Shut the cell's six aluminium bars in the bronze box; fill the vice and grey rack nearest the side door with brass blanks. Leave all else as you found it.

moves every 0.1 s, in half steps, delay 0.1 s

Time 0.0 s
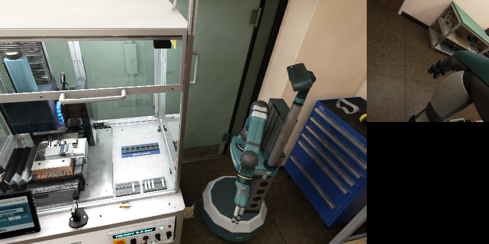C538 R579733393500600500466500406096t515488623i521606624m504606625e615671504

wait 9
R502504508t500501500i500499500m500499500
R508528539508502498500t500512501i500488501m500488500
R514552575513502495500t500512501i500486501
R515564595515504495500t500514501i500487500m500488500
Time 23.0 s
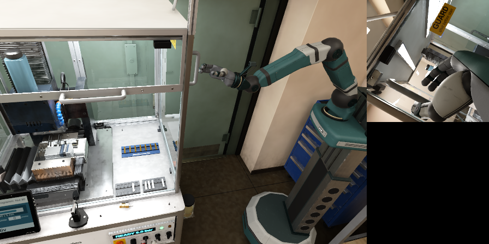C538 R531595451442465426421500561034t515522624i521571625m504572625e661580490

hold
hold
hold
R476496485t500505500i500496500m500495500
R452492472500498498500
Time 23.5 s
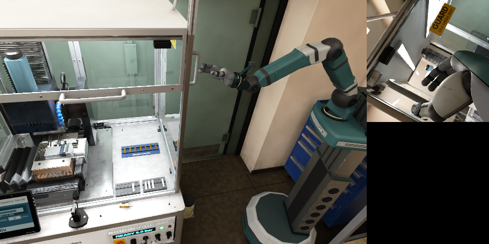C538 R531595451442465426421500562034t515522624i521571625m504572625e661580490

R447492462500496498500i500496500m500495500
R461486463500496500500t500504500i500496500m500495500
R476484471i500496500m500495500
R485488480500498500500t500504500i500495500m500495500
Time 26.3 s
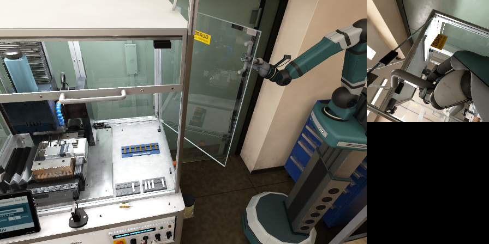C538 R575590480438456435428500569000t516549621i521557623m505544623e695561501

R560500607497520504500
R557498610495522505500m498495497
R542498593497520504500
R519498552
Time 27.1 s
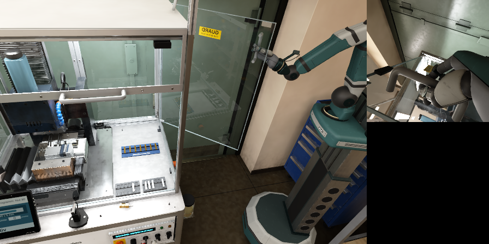C538 R590590509428452450443500582000t517552620i522559624m505542621e708558504

R506500513500502500500t500505498i498494498m499501502
R518500546498510502500t500508496i498491497m499500502
R531500581497518504500t501512494i499489496m500499501
R534500605497524504500t502515492i499487495m500498499
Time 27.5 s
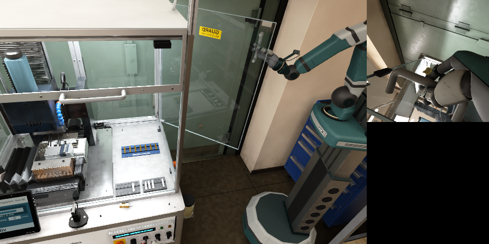C538 R591590511428451451444500583000t517551621i521560624m505542621e708558504

R531500613497526504500t502518490i499485494m500497498
R524500610497524504500t502520489i499484493m501496498
R519502602499522504500
R514502595499520504500
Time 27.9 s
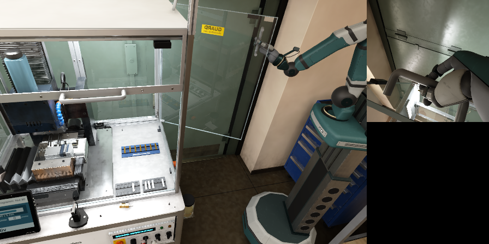C538 R597590535422448466460500592000t515553620i521559624m504541621e708558506

R511500589498518502500i498483493
R510500579498516502500
R509500571498514502500
R508502563498512502500
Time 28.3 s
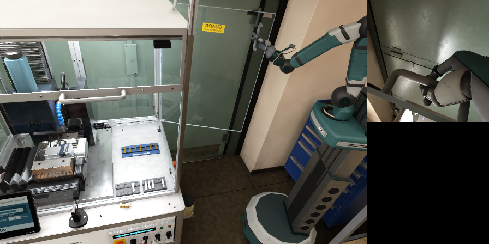C538 R599590553420446476472499596000t515554620i520560624m504540622e704559509

R507500558498510502500
R507500554498510502500m501497498
R508500545498508502500
R507500525
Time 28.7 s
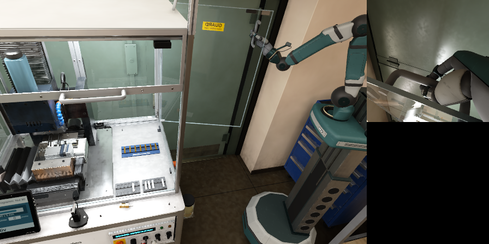C538 R598590565419444483479500598000t515554620i520560625m504541622e700560513

hold
hold
hold
R508500503t502511494i500488496m501498499
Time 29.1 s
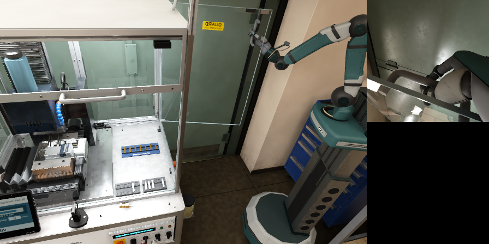C538 R598589568419443484481500598000t515554620i520560625m504541622e699560514

R507500505t501503499i500497499m500499500
Rt499499500i500501500m499501500
R508498503t498497500i499503500m499504500
R508500501t499491501i499506500m498510501
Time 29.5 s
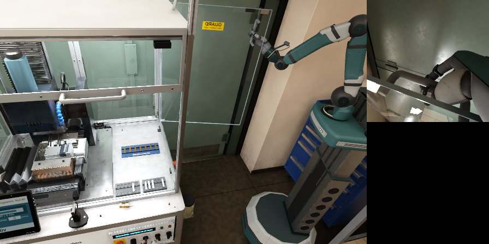C538 R598589568419443484481500598000t515553620i521562625m504541622e699560514

R508504503t500479503i500512500m498523503
R515508504500502500500t499475504i501508500m499529503
R521514505500504500500t499475503i501501500m500518502
R531524508498504500500t500489501i501496500m502506501
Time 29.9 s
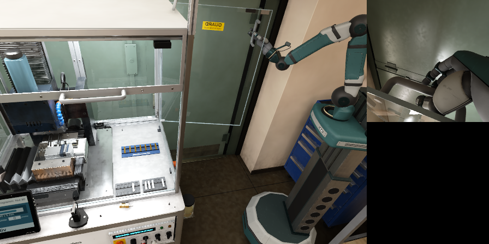C538 R601591569419443485482500598022t515532623i521572625m502567624e699560514

R542526513498506502500t500497501
R559508523501510506500
R572482525505514511500
R582446512516514518500
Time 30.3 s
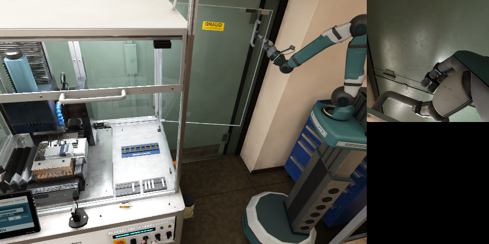C538 R611593573420441490488500599028t515525625i521568625m504568625e700560515

R586418491525516523500
R585406471531516522500
R583406459535516522500
R576412450539522517500
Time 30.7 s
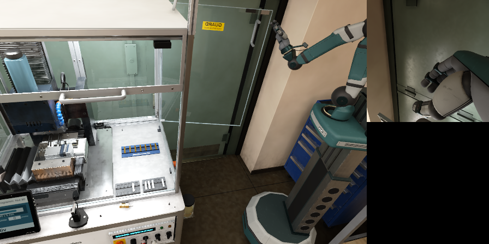C538 R629577569428432487501480598028t515526625i521568625m504568625e711558509

R561422444540524511500
R509454428534518502500
R455488413525506491500
R425506401518494486500
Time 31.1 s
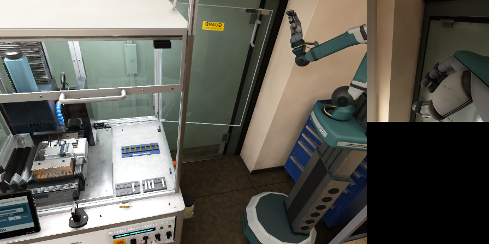C538 R637564556429433480515457589028t515526625i521568625m504568625e721558500

R421510389514486486500
R428512378514482486500
R435512371514480486500
R441516366512480484500
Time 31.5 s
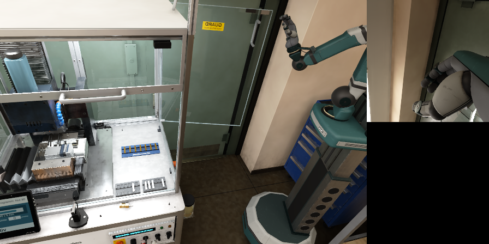C538 R622566533425443466503447585028t515526625i521568625m504568625e722558501

R447516374512480484500
R469510415509486491500
R489504461
R496502486502498498500
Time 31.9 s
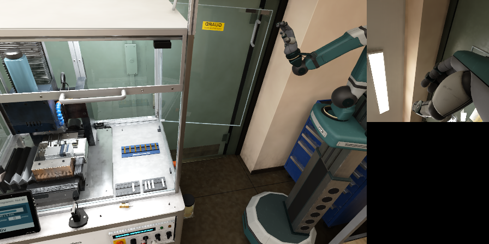C538 R614569513425451455490442580028t515526625i521568625m504568625e721558502

hold
hold
hold
hold
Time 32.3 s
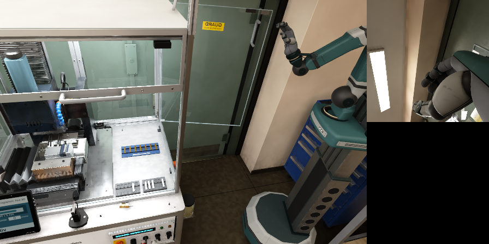C538 R613569512425452454489441580028t515526625i521568625m504568625e722558502

hold
R500498498
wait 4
Rt500496501i499505502m500496498
Rt500485502i498518503m501484487
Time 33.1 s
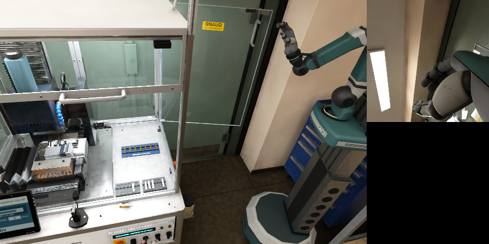C538 R613569512425452454489441580028t515526625i521568625m504568625e722558502

Rt500472500i496527500m501478470
Rt501468497i495529496m502482460
Rt501477497i496520496m501492466
Rm501497484
